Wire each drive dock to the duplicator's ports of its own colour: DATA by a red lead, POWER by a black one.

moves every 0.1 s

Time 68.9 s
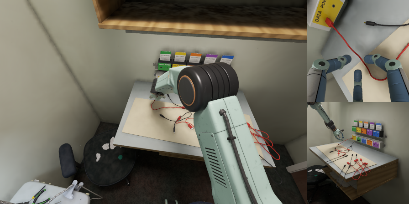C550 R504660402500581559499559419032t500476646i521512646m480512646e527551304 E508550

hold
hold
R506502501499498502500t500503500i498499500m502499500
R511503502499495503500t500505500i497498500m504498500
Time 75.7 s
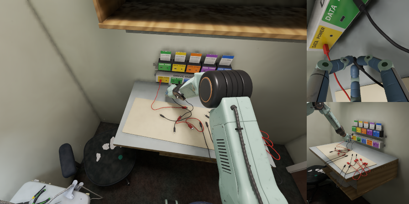C550 R526667415482571569510571430011t500481647i511500643m491498642e544560312 E508550

R485484496491514498500
R481484509494517497500
R484490514499516496500
R492496515503513496500
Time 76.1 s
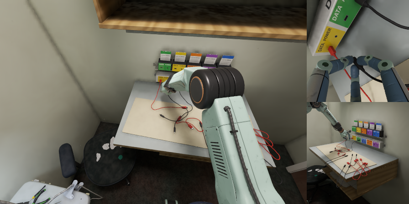C550 R521661417500577564497564423011t500481647i511500643m491498642e535558311 E508550

R497499514505511497500
R499500514507509498500
R500501516507507498500
R500503518506506499500
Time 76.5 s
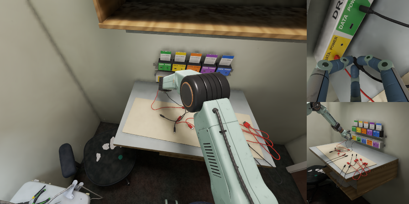C550 R520661423512571570489571430011t500481647i511500643m491498642e531564313 E508550

R501504521
R502504521
R502503513
R501501504
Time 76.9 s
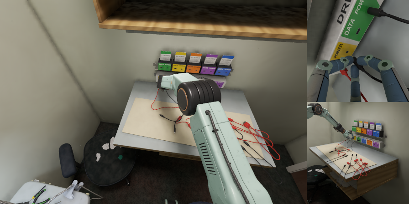C550 R521663431514569571487572432011t500481647i511500643m491498642e530572315 E508550

hold
hold
R501499504
R501498508499500500500
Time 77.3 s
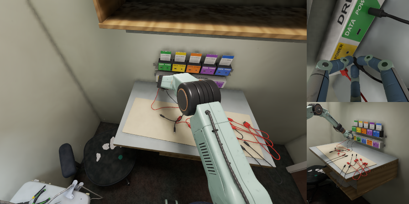C550 R521662432514569571487573433011t500481647i511500643m491498642e531573316 E508550

R501499508
R501500506
R501499504
R500499503
